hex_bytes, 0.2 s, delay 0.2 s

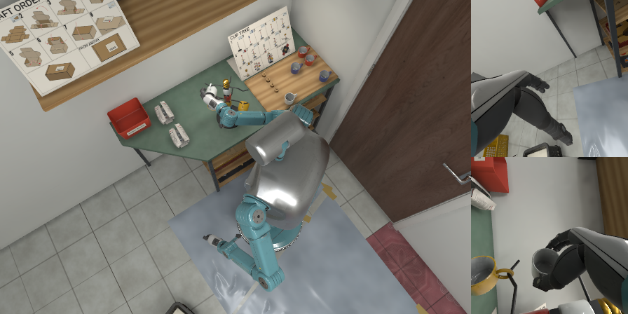R -184 1534 954, -6 56 82, -84 -48 27, 61, tips 14 8 124, 24 84 125, 7 85 126. L -165 1852 216, 0 100 0, 89 0 -46, 96, tips 15 12 123, 21 -106 124, 4 -106 125. Base. Camera 2586, -3 93 36, 100 3 0

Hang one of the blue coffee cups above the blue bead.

80180670B800800800462800800800800800800800800800800800800800800800000800800800800800800800800800800800800
